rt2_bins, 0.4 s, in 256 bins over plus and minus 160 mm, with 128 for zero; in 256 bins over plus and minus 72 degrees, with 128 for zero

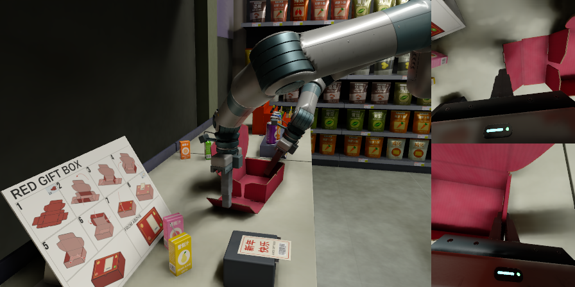R 573 -105 31, 48 -2 -88, -4 -100 0, 9. L 602 279 54, 0 1 -100, -3 -100 -1, 0. Base. Camera 258 1132 499, 39 -88 -27, -91 -40 -1

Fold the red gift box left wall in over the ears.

0 128 128 128 128 128 128 255 127 84 162 125 128 128 255 128 128 128
